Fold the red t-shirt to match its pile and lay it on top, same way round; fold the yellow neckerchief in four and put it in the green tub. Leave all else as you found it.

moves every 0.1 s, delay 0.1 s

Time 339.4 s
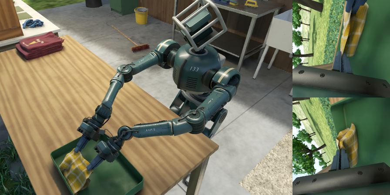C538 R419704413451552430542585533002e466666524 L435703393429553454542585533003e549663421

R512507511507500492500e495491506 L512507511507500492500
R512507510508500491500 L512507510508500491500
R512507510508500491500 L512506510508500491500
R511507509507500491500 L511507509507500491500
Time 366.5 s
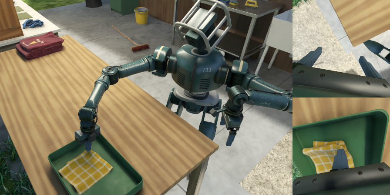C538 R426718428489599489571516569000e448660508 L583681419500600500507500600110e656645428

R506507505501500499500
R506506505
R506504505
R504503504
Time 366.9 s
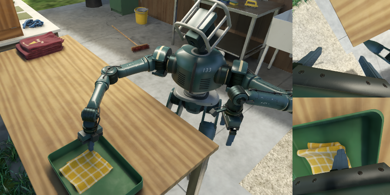C538 R429721430490599489571514569000e447660510 L583681419500600500507500600110e656645428

R503502503501500500500
hold
hold
hold
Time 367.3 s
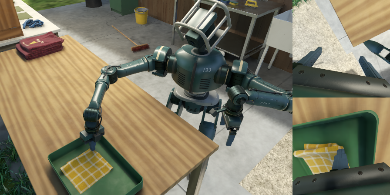C538 R430722431490599490571514569000e447661511 L583681419500600500507500600110e656645428

R501500500
R502501501500500499500
R502501502
R503502503
R504503503
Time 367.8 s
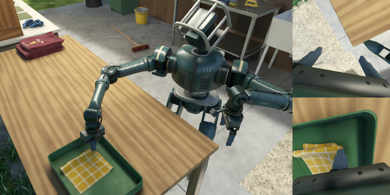C538 R431722432491599490571513569000e446661512 L583681419500600500507500600110e656645428

R504503504501500499500
R505503504
R505503504501500499500
R504503504
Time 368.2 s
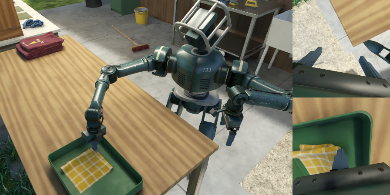C538 R433723433492599491571512569000e446661513 L583681419500600500507500600110e656645428

R503503503501500499500
R502503502
R502502501
hold
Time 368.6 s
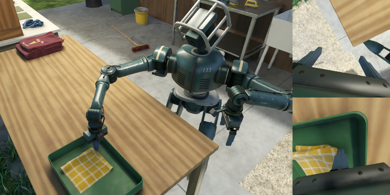C538 R434724434493599492571511570000e446662513 L583681419500600500507500600110e656645428

hold
hold
R501496501
R503493502
R503488503500500501500
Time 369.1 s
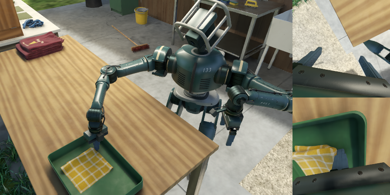C538 R434723435493599492571511570000e445661514 L583681419500600500507500600110e656645428

R502486503
R500484501499500502500
R498484498498500502500
R493485495497500502500
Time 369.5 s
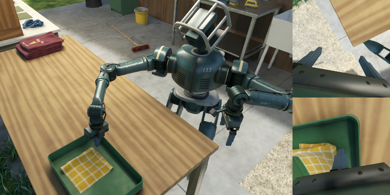C538 R435717435491599491571513569000e445658515 L583681419500600500507500600110e656645428

R489486492497500503500
R486488490497500503500
R486491490498499502500
R487494491498500502500
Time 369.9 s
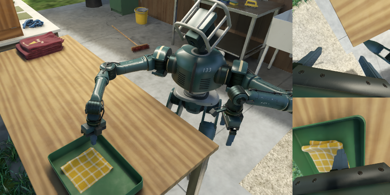C538 R430712432487598487570518569000e445657514 L583681419500600500507500600110e656645428

R490496493
hold
R498499498
hold
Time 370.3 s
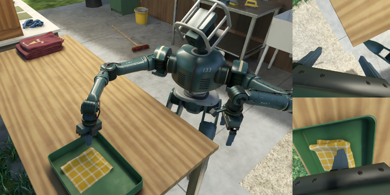C538 R427711430486598486570520569000e446657512 L583681419500600500507500600110e656645428

hold
R500501499
R499503497
R498505495
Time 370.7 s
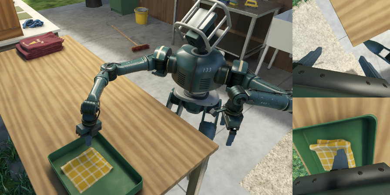C538 R426711429486598486570520569000e446657511 L583681419500600500507500600110e656645428

R499506494
R498507494500501500500
R498508494
R499509494500501501500
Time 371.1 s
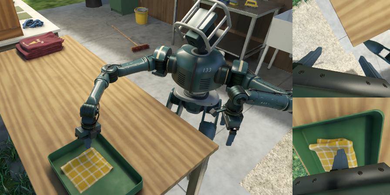C538 R426714426486598486571520568000e448658508 L583681419500600500507500600110e656645428

R499509495499501501500
R499509495
R500509496500501500500
R501509497
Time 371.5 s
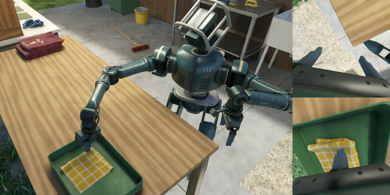C538 R425718424485598486571521567000e449660506 L583681419500600500507500600110e656645428

R501510499500501500500
R502511500
R503511500501500499500
R503509501
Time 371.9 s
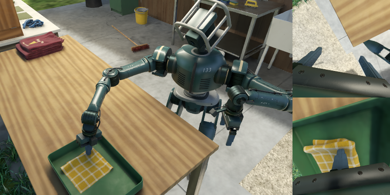C538 R426722424485598486572520566000e450662505 L583681419500600500507500600110e656645428

R504508502501500499500
R505506505501500498500
R508503507502500497500
R509501507502500498500
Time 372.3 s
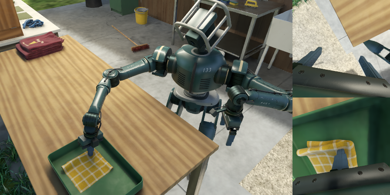C538 R429725426488599488572517567000e449663506 L583681419500600500507500600110e656645428

R508501507502500498500
R507500507502500498500
R507500506
R506500504501500499500
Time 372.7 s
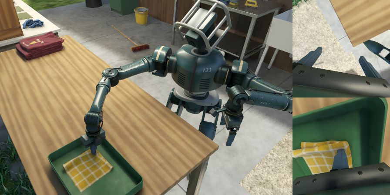C538 R432725429490599491573514567000e448663508 L583681419500600500507500600110e656645428

R503500503
hold
R501500500
hold
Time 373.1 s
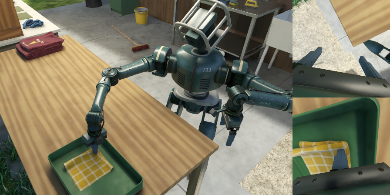C538 R433725429490599491573513567000e448662508 L583681419500600500507500600110e656645428

R500500500
hold
R500496501
R501492501
R501486500
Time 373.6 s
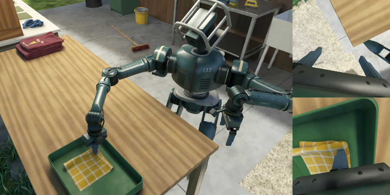C538 R433723430490599491573513567000e448662509 L583681419500600500507500600110e656645428

R501482501501501499510
R502478502
R502476502500500500519
R502476503499500501500
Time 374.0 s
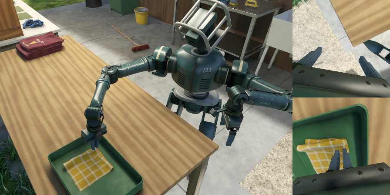C538 R434715430491599492573512567019e447658509 L583681419500600500507500600110e656645428

R501476504499500501515
R501477505499500501500
R500477506499500501516
R501478507499500501500e497487507
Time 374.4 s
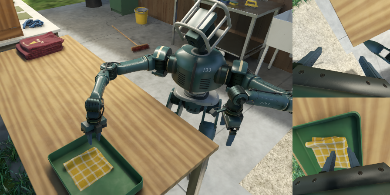C538 R434705432489599490573514567043e446655512 L583681419500600500507500600110e656645428

R500478507499500501513
R500481507499500501500
R500484506499500501505
R500488505
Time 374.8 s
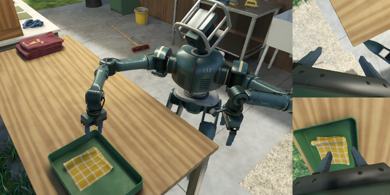C538 R434697435488599489573517567060e445650516 L583681419500600500507500600110e655645428

R500492504
R500496502
hold
hold
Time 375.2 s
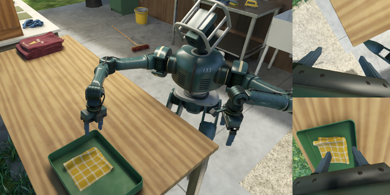C538 R434694436488599489573517566060e445650517 L583681419500600500507500600110e655645428

R503497505501499500504
R507493511501497500513
R511488518502496499500
R514485524503495498516
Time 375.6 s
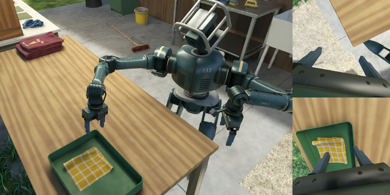C538 R437692440488599490570516569073e444649520 L583681419500600500507500600110e655645428

R517483529503493498500
R521482533504492497516
R523483535504492497500
R524486535504492497508
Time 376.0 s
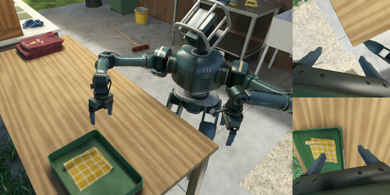C538 R445684453493599493563510577098e441647530 L583681419500600500507500600110e655645428

R525489534504491498500
R526491533504489498503
R528492534503488497500
R528494534503488497503
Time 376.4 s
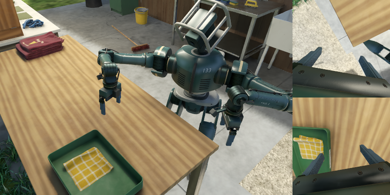C538 R456680467496600497551505586106e440648539 L583681419500600500507500600110e655645428

R526495531503489498500e499497518
R524497526502491498500
R519498520502493498500
R513500514502495498500
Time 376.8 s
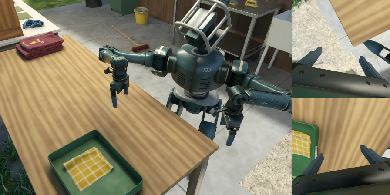C538 R466678478499600499539501592109e440647545 L583681419500600500507500600110e656645428

R507500507
hold
R500500500500500500500
hold
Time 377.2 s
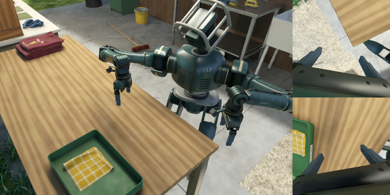C538 R468678480500600500537500593109e440647546 L583681419500600500507500600110e656645428

hold
hold
hold
hold
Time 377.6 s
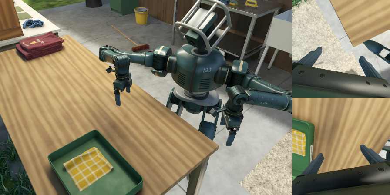C538 R468678480500600500537500593109e440647546 L583681419500600500507500600110e656645428

hold
hold
hold
hold
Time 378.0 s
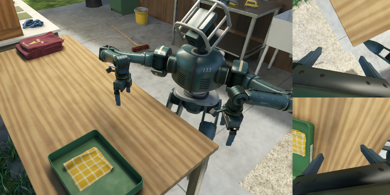C538 R468678480500600500537500593109e440647546 L583681419500600500507500600110e656645428

done
